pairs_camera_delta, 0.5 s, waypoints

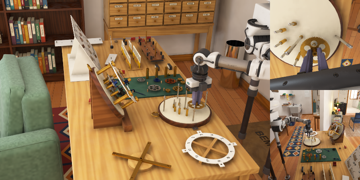R 286 54 1534, -2 88 47, 91 -18 37, 13. Base. Camera 848, 2 -88 -48

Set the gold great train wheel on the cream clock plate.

position x=-4 y=-1 z=+3 rotation rx=-0.1 ry=+3.7 rz=+2.1 grip=-13 | base forward=+0 left=+0 turn_left=+0.0
